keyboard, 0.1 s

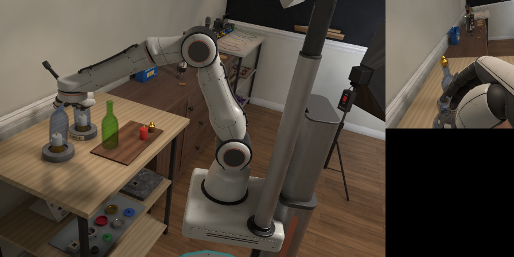R -439 605 1177, -63 70 33, 45 -3 89, 19, tips 22 44 176, 34 86 178, 9 84 178, -14 61 79, -31 60 72. Base. Camera 864, 5 49 87, 99 -11 0

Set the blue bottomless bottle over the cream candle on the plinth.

> f6 x15 thumb 0 1 0
